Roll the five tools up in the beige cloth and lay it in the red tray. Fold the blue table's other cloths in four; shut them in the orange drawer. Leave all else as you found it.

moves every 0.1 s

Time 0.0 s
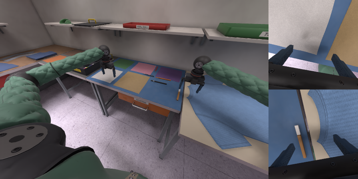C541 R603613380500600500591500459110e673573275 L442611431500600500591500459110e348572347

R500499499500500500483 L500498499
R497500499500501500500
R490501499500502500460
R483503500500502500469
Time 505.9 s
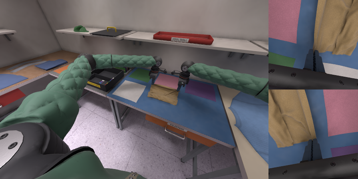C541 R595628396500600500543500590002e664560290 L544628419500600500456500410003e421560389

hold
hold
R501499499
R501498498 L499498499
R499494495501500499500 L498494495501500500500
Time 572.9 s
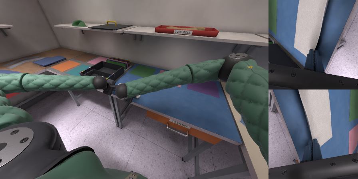C541 R501625376528576558532435569002e605542334 L463625394528576558468564431002e331557324

hold
hold
hold
R501498500500500500510 L501497500500500500510
R501497501500500500512 L502496501500500500512
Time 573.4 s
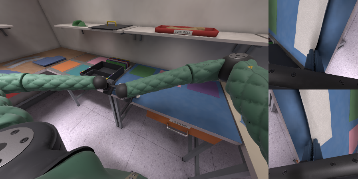C541 R501625376528576558532435569013e605542334 L463625395528577558468564430012e331557324

R502496501 L502496501
R501495500500500500504 L501495500500500500504
R500490497 L500489497
R501484494499500501504 L501483494500500501504
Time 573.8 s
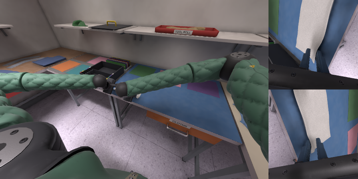C541 R501622376528577558532436570022e605541334 L463622394528577558468564430022e331557323

R508480498495501503500 L508481498495500503500
R517480504490501506503 L517481505489501506504
R524482510487501507500 L524481511486501507500
R527483512486501507503e530500486 L527482512486501508500e531498546
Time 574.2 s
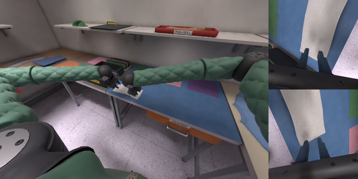C541 R509614378522586545538450578028e615540329 L470614397522587545463550422026e337557334

R528483514487501507500 L528484512487501507500
R530486514489501507500 L530486513489501506504
R535491515491500505500 L536491515491501505500
R539496516492500504503 L540496516493500504500
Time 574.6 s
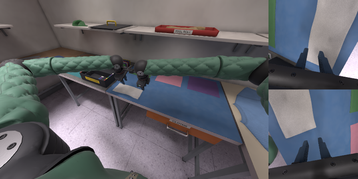C541 R522610385515594531542466584031e628540322 L484610404515594531458534416030e352555352

R543499517493500503500 L543499517494500504500
R543500517494500503500e524508485 L542499517494500503500e548499540
R543499517495500503500e522507485 L543499517494500503500
R542499517495500503503e520508486 L542498517494500503504
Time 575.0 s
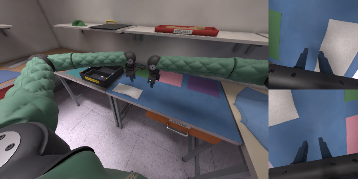C541 R540610393510597522543476587034e639542315 L501610411510597521456524413030e371555368

R542500516494500503500 L543499517494500503500
R542499517494500503500 L542499517495500503505
R543499517494500503500 L543500517495500503500
R543499517494500503500 L543498517494500502500
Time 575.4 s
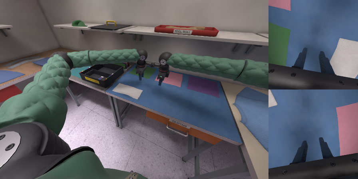C541 R557611400506599513544486589034e646545309 L519611419506599513456514411035e391555379

R543499517494500503500e507506494 L543498517494500502500
R542499517494500503504e504506496 L542499517494500503503e557501518
R542498517494500502500 L542499517495500503500e557500517
R542498518495501502500 L542497518495500503500e556500514
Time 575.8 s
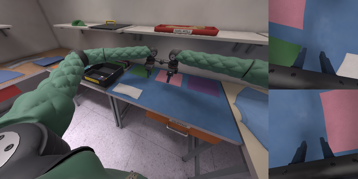C541 R575611408502600503544496590038e650546305 L537611427502600503455504411038e412554386

R540500521496500502500 L541500521496500502500
R538501525498500501500 L538500525498500501500
R535501528 L535501528
R534501530500500500500e486507513 L534501531e552503505
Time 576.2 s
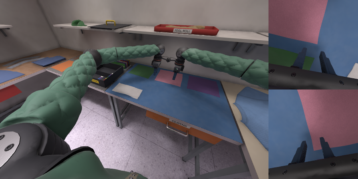C541 R590611419500600500544500590038e649548306 L552612438500600499455499411038e432554390

R535502531e483506515 L535502532
R535502531 L534501532
R531502528 L531502528
R528501526 L528501526
